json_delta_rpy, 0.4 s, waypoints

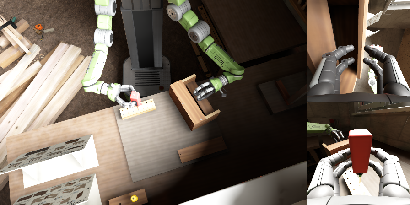R 581 -39 1033, 31 94 -15, 95 -32 1, 35, tips 18 -23 145, 18 28 147, -18 28 147, -18 -23 145. L 541 309 962, 43 -87 -24, 11 -21 97, 23, tips 18 19 147, 18 -19 146, -18 -19 147, -18 19 146. Base. Camera 1091 74 2208, -38 -1 -92, 2 100 -2

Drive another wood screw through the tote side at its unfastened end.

{"right": {"position": {"x": -0.7, "y": 0.2, "z": -4.5}, "rotation": {"roll": -0.3, "pitch": 0.4, "yaw": 0.1}, "grip": 0.16, "thumb": {"thumb_x": 0.5, "thumb_y": 36.6, "thumb_z": -20.8}, "index": {"index_x": 0.0, "index_y": -54.9, "index_z": -35.1}, "middle": {"middle_x": 0.0, "middle_y": -54.7, "middle_z": -34.3}, "ring": {"ring_x": 0.0, "ring_y": 48.1, "ring_z": -31.9}}, "left": {"position": {"x": 0.3, "y": 0.1, "z": -0.1}, "thumb": {"thumb_x": 0.0, "thumb_y": -0.1, "thumb_z": -0.2}, "index": {"index_x": 0.0, "index_y": -0.8, "index_z": -0.1}, "middle": {"middle_x": 0.0, "middle_y": -0.8, "middle_z": 0.0}, "ring": {"ring_x": 0.0, "ring_y": 0.5, "ring_z": -0.1}}, "base": {"forward": 0.0, "left": -0.1, "turn_left": 0.0}}
